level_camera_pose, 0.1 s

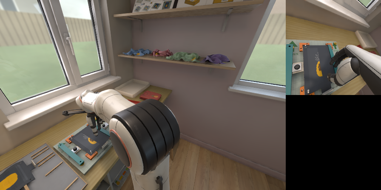R -302 552 514, 5 98 -18, -28 18 94, 36, tips 21 38 177, 34 94 178, 8 95 178, -14 57 94, -31 56 85. Base. Camera 1452, 0 49 87, 100 0 0
R425638378505598482472518594036t500500500i500500500m500500500r500500500l500500500 B500500500

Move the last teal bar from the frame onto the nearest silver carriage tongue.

R426638381503598483487517598036l501500499
